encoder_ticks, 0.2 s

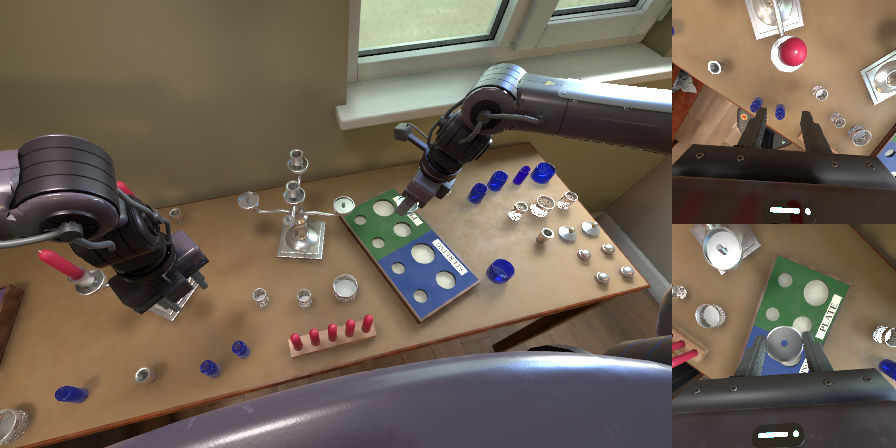R joints 97 64 -111 107 -60 -1 -92, 492 -264 965, 19 18 -96, 70 -72 0, 46. L joints 112 47 -119 129 -72 1 23, 371 176 1000, 5 2 -100, 55 -83 1, 42. Torso joints 800. Base. Camera 124 -19 1498, 54 -13 -83, -24 -97 0
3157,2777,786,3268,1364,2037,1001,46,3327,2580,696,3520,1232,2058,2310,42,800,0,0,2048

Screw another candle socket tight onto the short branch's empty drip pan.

3163,2703,824,3311,1329,2022,1119,39,3312,2716,654,3577,1224,2019,2398,42,800,0,0,2048
